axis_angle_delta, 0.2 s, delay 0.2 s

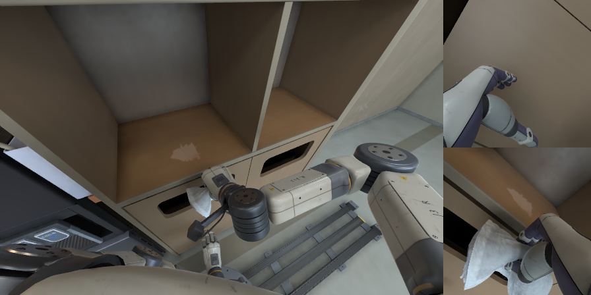R 357 100 876, 25 19 -95, 72 62 32, 13, tips 16 23 124, 22 51 126, 4 50 127, -13 49 122, -28 49 109. L 280 105 442, 41 43 -81, -85 -16 -51, 96, tips 15 12 123, 21 -106 124, 4 -106 125, -13 -107 122, -28 -104 102. Base. Head 11 46. Camera 129 16 1313, 68 14 -72, 20 -98 0

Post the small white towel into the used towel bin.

right position: -1.4 -0.6 -9.4; rotation: 0.67 -0.74 0.01 16.3; gripper: 0.0; thumb: 0.5 4.7 -2.2; index: -0.4 -2.8 -1.5; middle: 0.1 -1.6 -1.0; ring: 0.0 -0.2 -0.1; little: 0.0 0.0 0.0
left position: 0.0 0.0 0.0
base: 0.0 0.0 0.0
head: 0.1 0.0
